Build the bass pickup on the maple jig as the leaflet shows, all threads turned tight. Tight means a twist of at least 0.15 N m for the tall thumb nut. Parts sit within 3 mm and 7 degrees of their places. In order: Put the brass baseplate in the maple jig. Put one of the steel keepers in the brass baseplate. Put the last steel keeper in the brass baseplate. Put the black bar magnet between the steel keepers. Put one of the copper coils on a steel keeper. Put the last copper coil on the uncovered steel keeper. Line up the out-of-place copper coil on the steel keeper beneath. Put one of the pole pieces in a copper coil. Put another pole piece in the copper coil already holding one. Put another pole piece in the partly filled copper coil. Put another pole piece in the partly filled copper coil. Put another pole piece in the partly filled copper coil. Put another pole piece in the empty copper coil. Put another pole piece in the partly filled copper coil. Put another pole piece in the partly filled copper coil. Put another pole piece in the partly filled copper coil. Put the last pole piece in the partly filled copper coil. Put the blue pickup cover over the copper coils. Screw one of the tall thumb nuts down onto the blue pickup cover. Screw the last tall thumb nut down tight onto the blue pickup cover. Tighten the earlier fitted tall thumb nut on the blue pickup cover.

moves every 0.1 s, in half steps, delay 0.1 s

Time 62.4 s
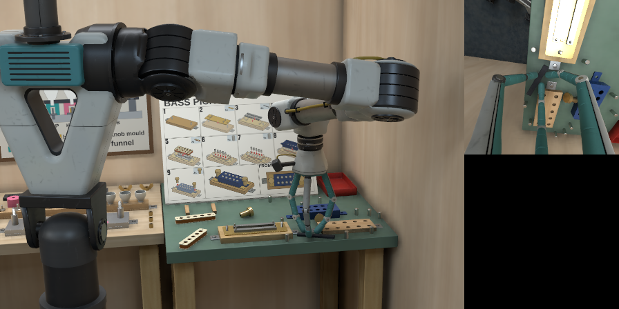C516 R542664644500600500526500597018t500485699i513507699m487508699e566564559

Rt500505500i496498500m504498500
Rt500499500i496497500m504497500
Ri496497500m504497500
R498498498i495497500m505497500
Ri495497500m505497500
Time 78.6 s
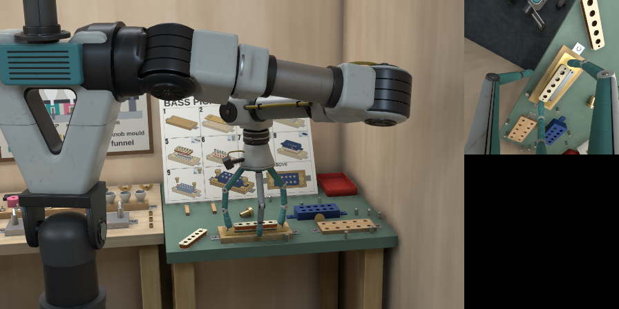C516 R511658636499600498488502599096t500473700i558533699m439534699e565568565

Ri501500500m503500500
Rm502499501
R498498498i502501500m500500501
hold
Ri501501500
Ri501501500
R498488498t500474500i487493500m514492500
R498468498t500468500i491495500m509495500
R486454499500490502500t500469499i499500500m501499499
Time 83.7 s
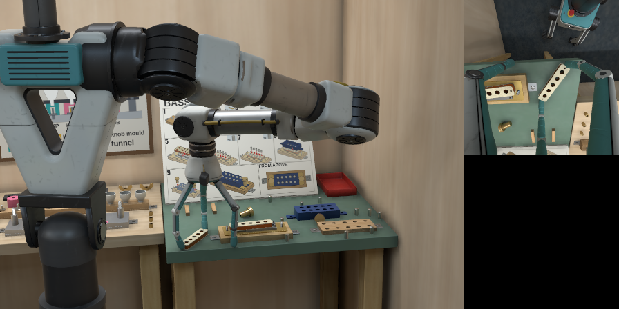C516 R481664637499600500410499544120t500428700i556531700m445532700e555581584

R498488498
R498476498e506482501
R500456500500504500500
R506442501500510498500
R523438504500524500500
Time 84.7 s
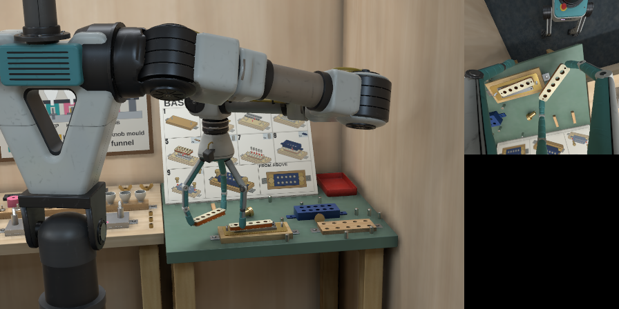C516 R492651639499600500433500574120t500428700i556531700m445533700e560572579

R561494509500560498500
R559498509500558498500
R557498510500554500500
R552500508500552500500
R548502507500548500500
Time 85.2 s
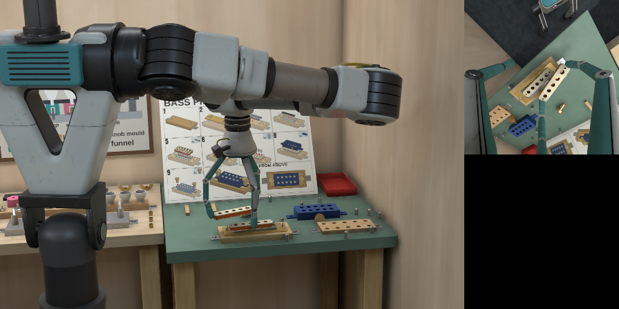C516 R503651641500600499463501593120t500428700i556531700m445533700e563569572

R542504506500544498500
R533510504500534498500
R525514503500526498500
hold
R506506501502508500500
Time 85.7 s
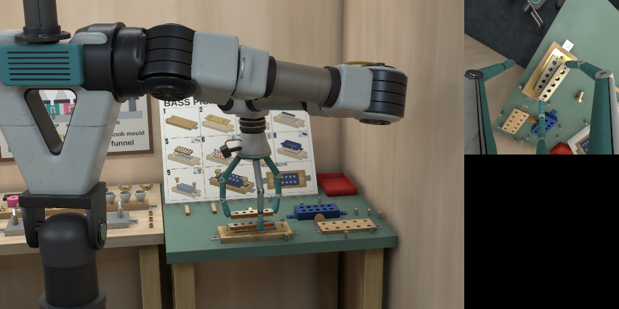C516 R510654642500600499486501599120t500428700i556531700m445533700e563569570

hold
R498498498
hold
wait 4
R498502498498502500500
R497508496
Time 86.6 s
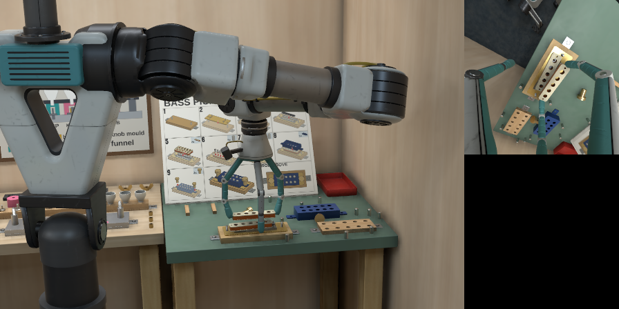C516 R510654642500600499487501599120t500428700i556531700m445533700e564569569

R497512496
R497512496
R498512498
R498512498
hold
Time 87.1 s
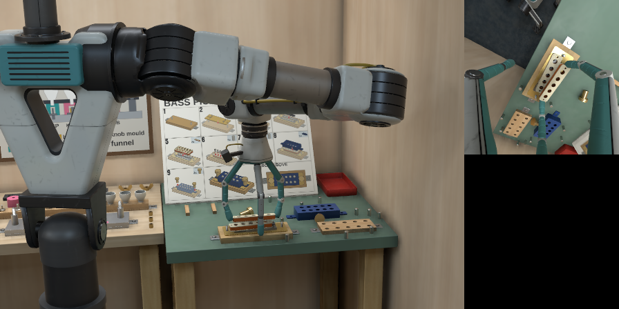C516 R510657642500600499488501599121t500428700i556531699m445534699e563570569

hold
hold
R497502496
hold
hold
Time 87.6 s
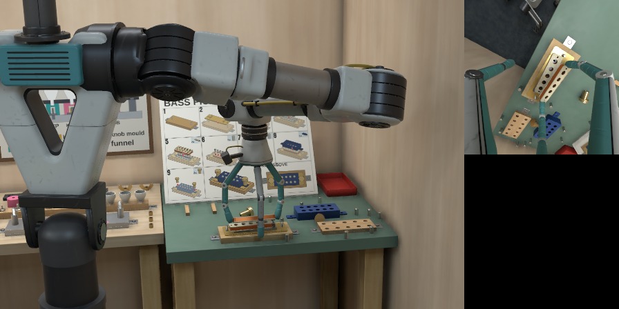C516 R510657642500600499488501599121t500428700i556532699m445534699e563570569

hold
R498500498
R496500501
hold
R494500499
R493500497
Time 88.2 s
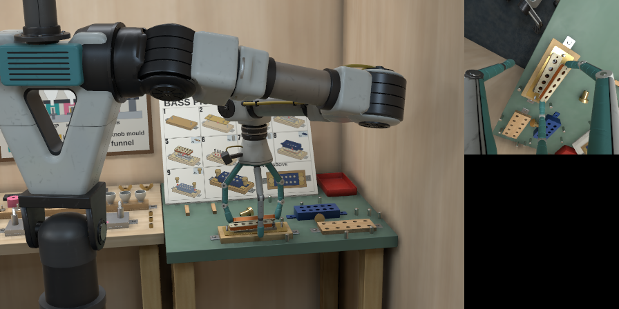C516 R510657642500600499488501599121t500428700i556532699m445533699e563570570

R495500495
R495500493
R497500493
R499500492
R501500494
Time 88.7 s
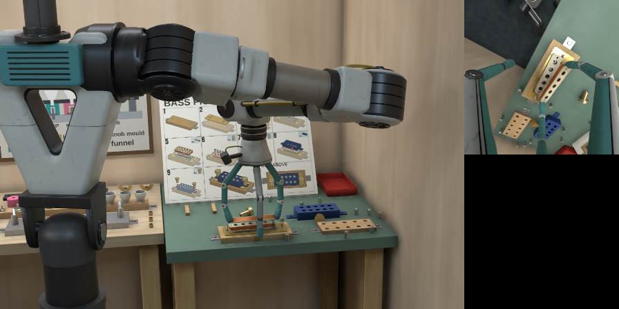C516 R510657642500600499488501599121t500428700i556532699m445534699e563570569

R501500496
R502500498
hold
R500500500
R500500502
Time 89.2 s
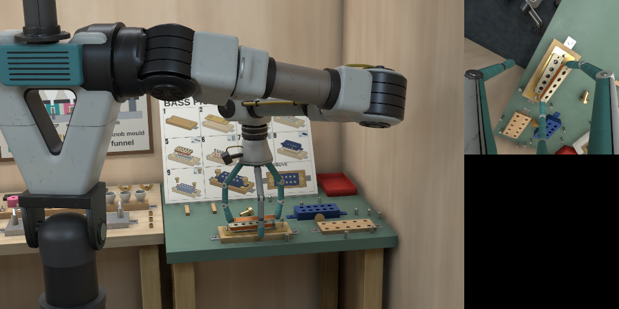C516 R510657642500600499488501599121t500428700i556533699m445534699e563570569

R498500502
R496500503
Re500494502
R496500499
R497500496
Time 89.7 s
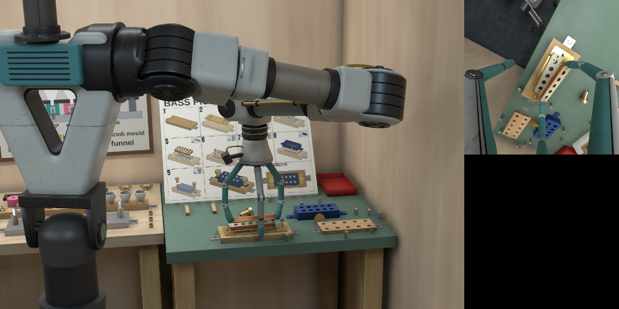C516 R510657642500600499488501599121t500428700i556532699m445533699e563569570

R497500494
hold
hold
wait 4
R497494496
R497488496
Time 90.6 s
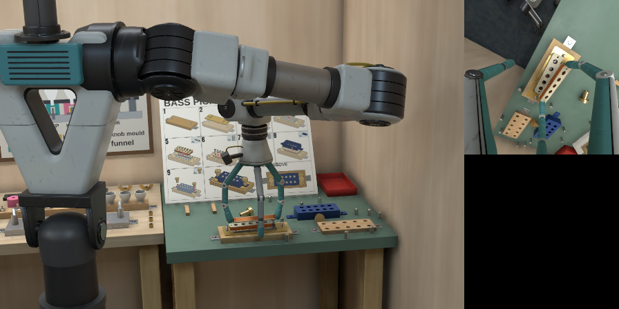C516 R510657642500600499488501599121t500428700i556532699m445534699e563569570

hold
hold
hold
hold
hold
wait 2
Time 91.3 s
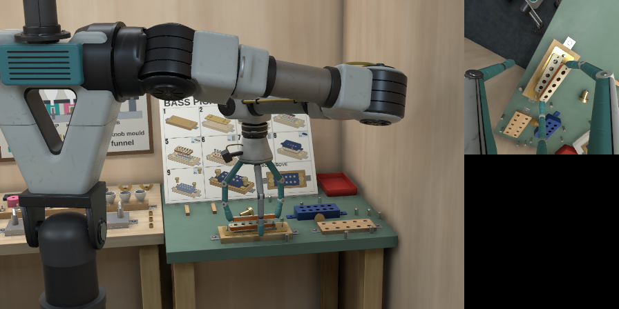C516 R510656642500600498488502599121t500428700i556532699m445534699e563569570

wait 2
R498496498506500501500
R497496496511500502500
R499498494517502503500
R500498492517502503500
R499498492519500505500
R499498492519500505500
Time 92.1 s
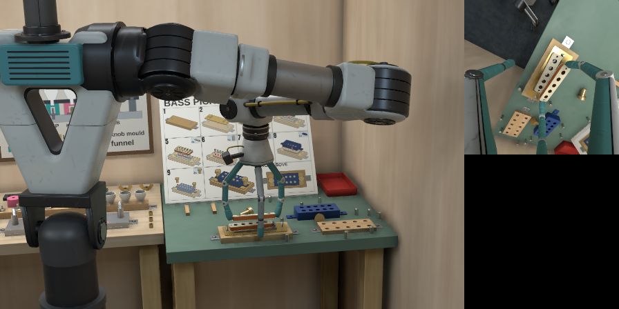C516 R510656642498600507489493599121t500428700i556532699m445534699e565567564

R497498493519500505500
R499498492517500503500
R499498492517500503500
R499498494515500503500
hold
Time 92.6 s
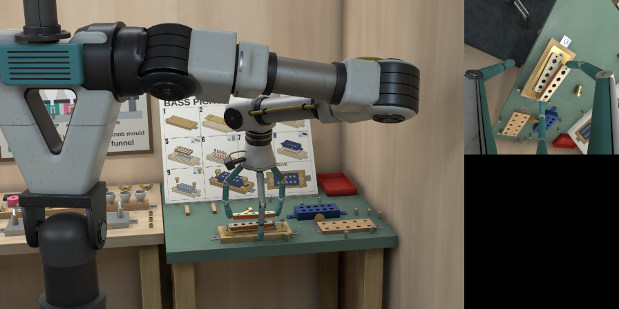C516 R510656641496598519489481598121t500428700i556532699m445534699e567563556

hold
hold
R498498498502500500500
hold
hold
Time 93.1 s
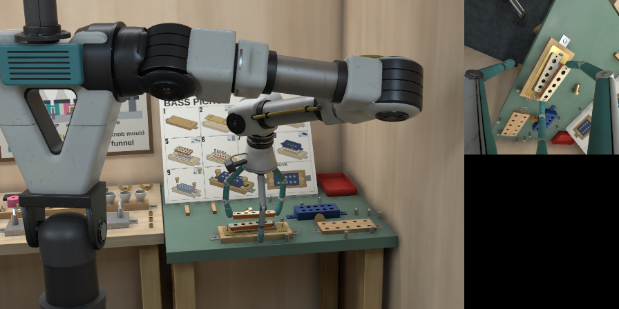C516 R510656641495597522489477597121t500428700i556532699m445534699e567563554

hold
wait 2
R498500498504500501500
R497504496508500500500
R497508496508500500500
R497510496508500500500
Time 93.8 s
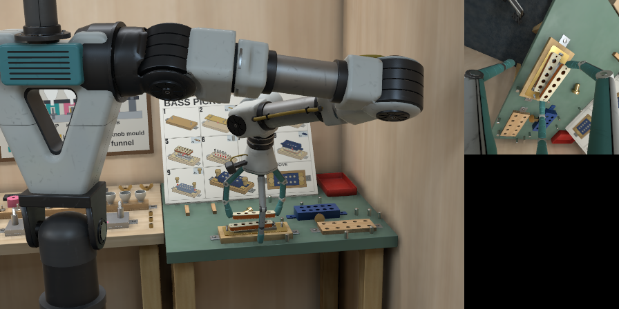C516 R510657641494597525489475596121t500428700i556532699m445534699e567562553

R498510498
R497512496
R497512496
R497510496
R498508498
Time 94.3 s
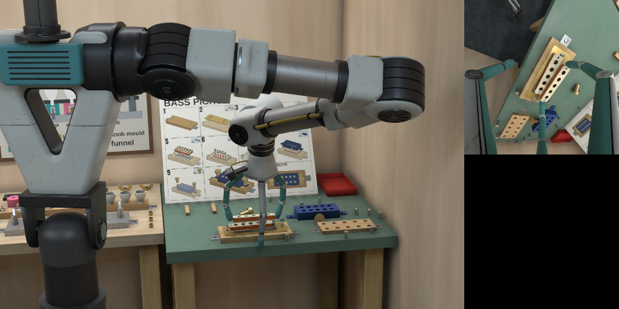C516 R510659641494596527489472595121t500428700i556532699m445535699e567563552

hold
hold
R497502496
hold
hold
hold
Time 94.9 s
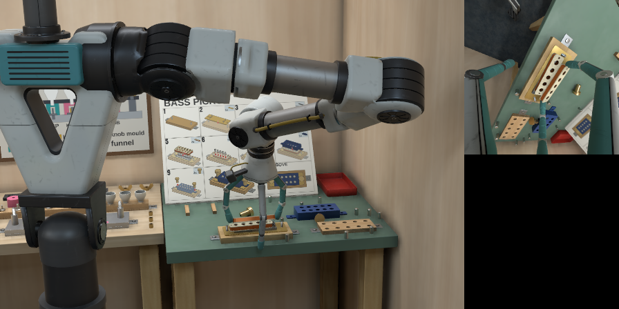C516 R510660642495596528489472595121t500428700i556532699m445535699e567563552

R498500498
hold
R496500499
hold
R493500497
R495500495
hold
R499500494
R499500494
R501500494
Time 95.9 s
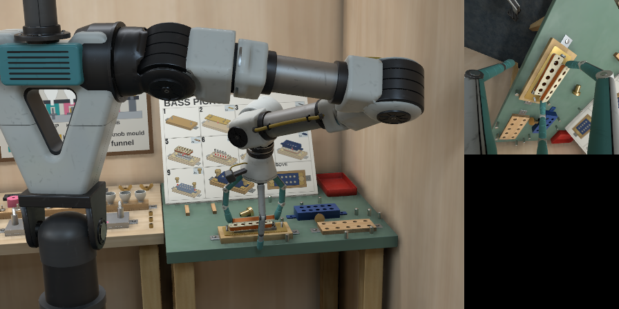C516 R510660641494596528489472595122t500428700i556532699m445535699e567563552

R501500496
R504500497
R502500500
R502500502
R500500502
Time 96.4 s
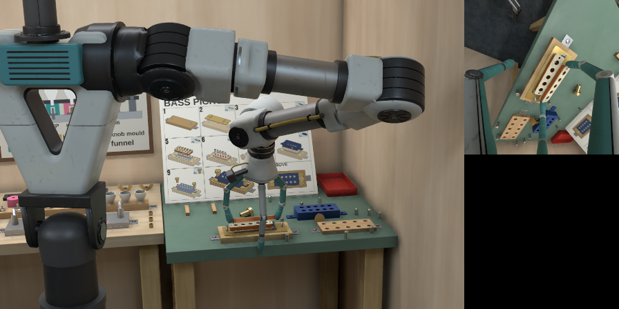C516 R511660641494596528489472595122t500428700i556532699m445535699e567563552

R498500502
R496500501
R494500501
R495500497
hold
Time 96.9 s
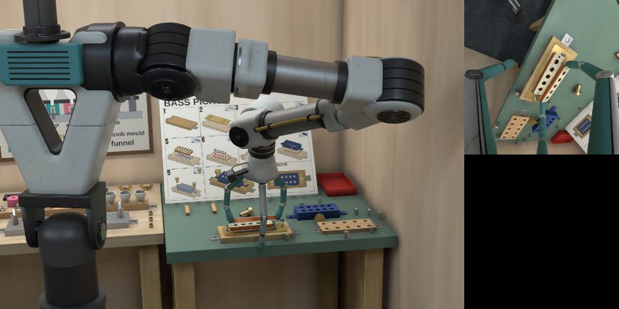C516 R511660642494596527489472595122t500428700i556532699m445535699e567563552

R497500494
hold
hold
hold
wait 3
R497492496
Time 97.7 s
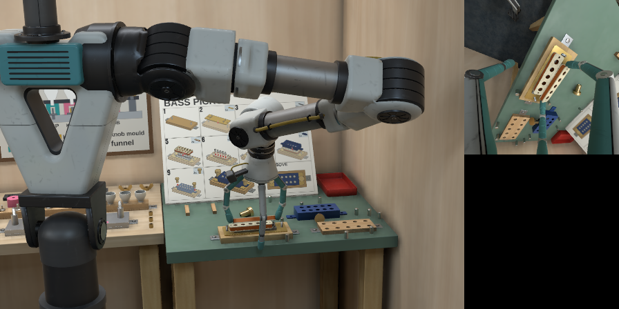C516 R510660641494596527489472595122t500428700i556533699m445535699e567563552

R497488496
R498486498
hold
hold
hold
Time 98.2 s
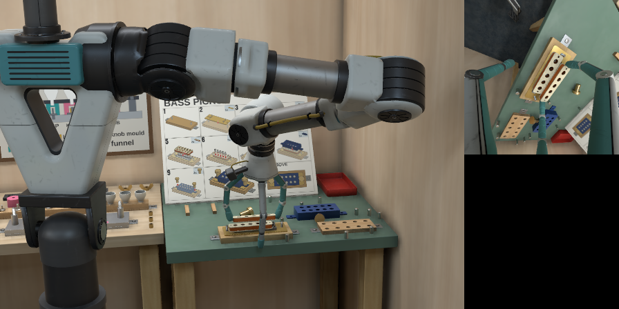C516 R510658641494596527490473596121t500428700i556532699m445534699e567562552

hold
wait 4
R497498496506500501500
R497498494513500502500
R499500492519500503500
R496498491521500502500
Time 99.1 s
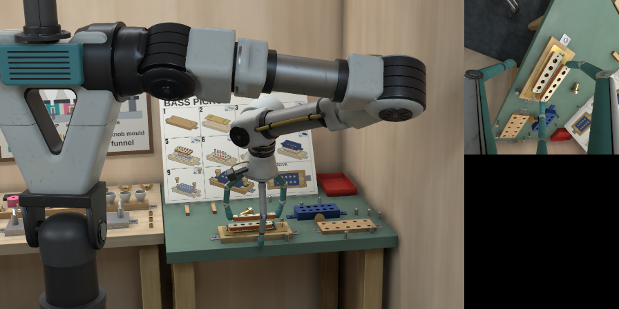C516 R511658641494595532490468594121t500428700i556532699m445534699e567561549

R497498493521500504500
R497498494519500505500
hold
R497498496508498500500
hold
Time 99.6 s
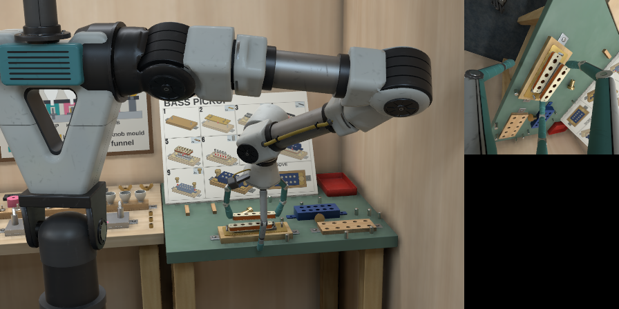C516 R510658641492590542490457590121t500428700i556532699m445534699e568558544

R498498498502500500500
hold
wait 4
R496502499502500500500
R496508501
R496512501
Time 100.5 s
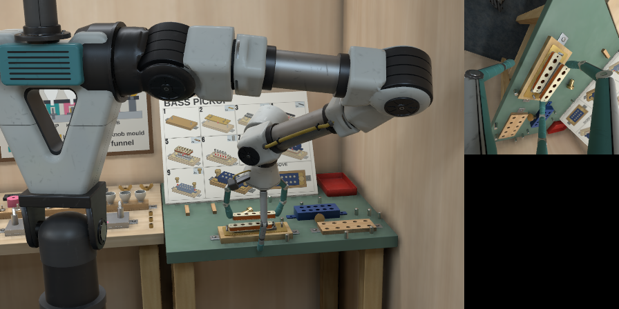C516 R510659641492590543490456589121t500428700i556532699m445534699e568558544

R496512501502500500500
R498510500
R498510498
R498508498
hold
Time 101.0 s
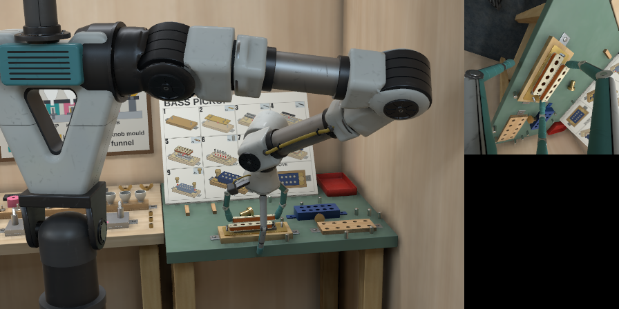C516 R510661642492589544490455589121t500428700i556532699m445534699e568559545

hold
hold
hold
hold
hold
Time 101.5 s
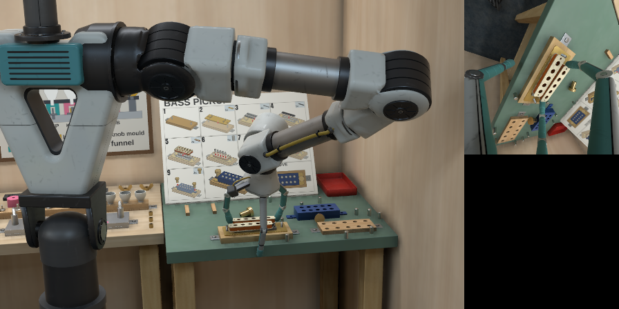C516 R510662642492589544491455589121t500428700i556532699m445534699e567560545

R498500498
R500502498
hold
hold
hold
hold
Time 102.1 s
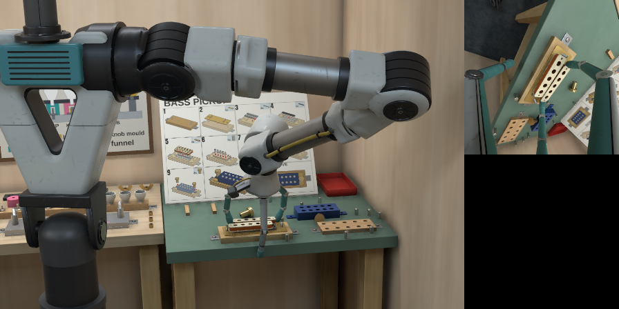C516 R510662642492589544490455589121t500428700i556532699m445534699e567560545

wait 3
Ri504502500m493504500
Ri505503500m491505499
Ri506504500m490506499
R498498498i503502500m497502500
Ri499500500m502498501
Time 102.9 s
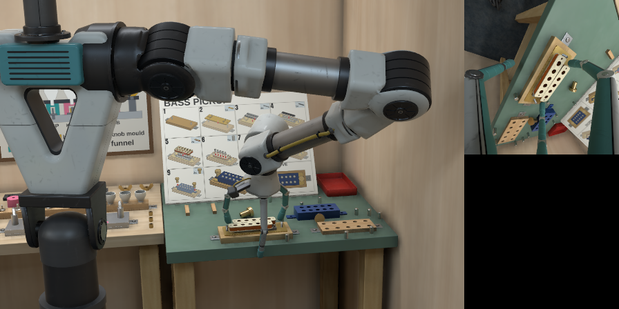C516 R510662642492589544490455589132t500428700i562536699m436539699e567560545

Ri498499500m504496501
hold
hold
hold
R496478499
R496458499500498498500
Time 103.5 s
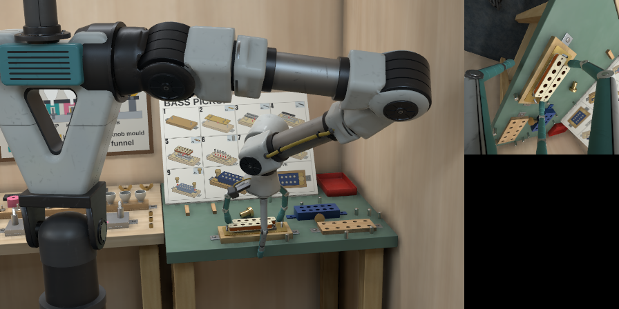C516 R510662642492589544490455589128t500428700i560535699m440535700e567560545

R496446503498482490500
R495448505497464482500
R494460509497446474500
R494474509496436468500
R494482509496430466500
